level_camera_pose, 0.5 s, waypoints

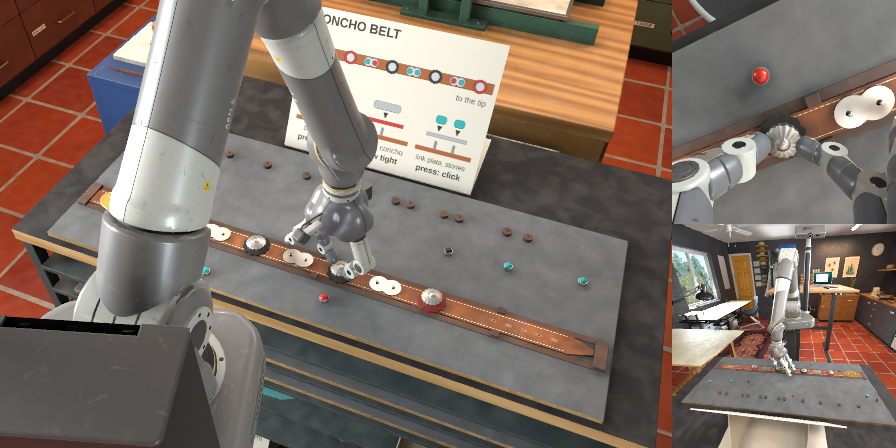R 14 911 772, 0 100 0, -67 0 74, 22, tips 0 -25 176, 30 105 172, 0 21 177, -30 107 170. Base. Camera 958, 0 73 69, 100 -1 0
R503728443500600500433500574022t500500500i500500500m500500500r500500500 B500500500

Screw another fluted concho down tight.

R504728443500600500541500591008t500504499i500506496m500498499r500493504
